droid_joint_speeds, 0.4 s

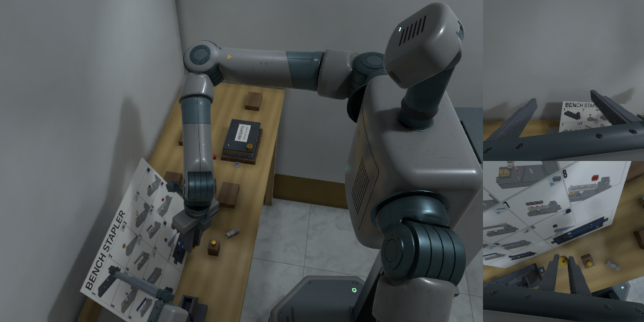R joints 87 19 -114 111 -113 66 -39, 531 -28 117, 16 4 -99, -65 -74 -14, 22. L joints 17 48 -4 128 -124 54 34, 641 281 386, 82 -50 -30, -35 -83 43, 128. Torso joints 830. Base. Camera 369 611 1203, 2 -66 -75, -100 -2 -1

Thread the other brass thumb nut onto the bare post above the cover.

[0.12, 0.54, -0.32, 0.51, -0.60, -0.09, -0.45, 0.90, 0.00, 0.00, 0.00, 0.00, 0.00, -0.01, 0.00, 0.00, 0.001, 0.000, 0.000, 0.000]
